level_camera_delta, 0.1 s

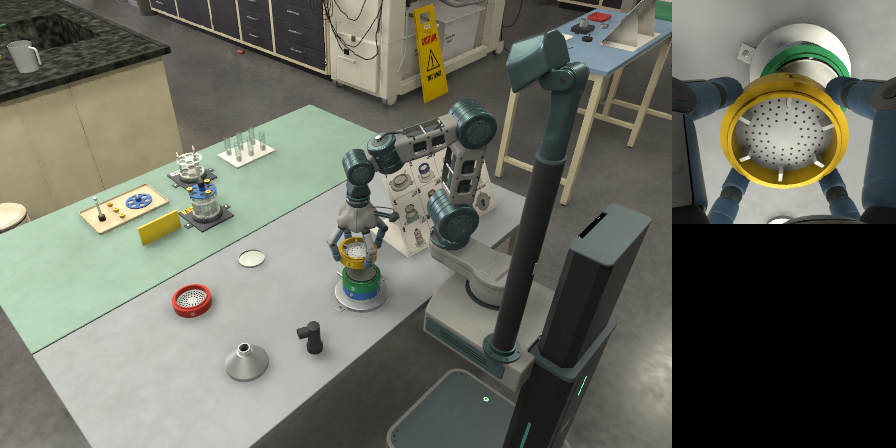R 38 925 1098, 0 100 1, -91 0 -41, 99, tips 0 -59 157, 59 0 158, 0 59 157, -59 0 157. Base. Camera 1063, -1 61 80, 100 2 0

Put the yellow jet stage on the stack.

R508507477500499500485t500516498i474501496m500474496r526501495 B500500500
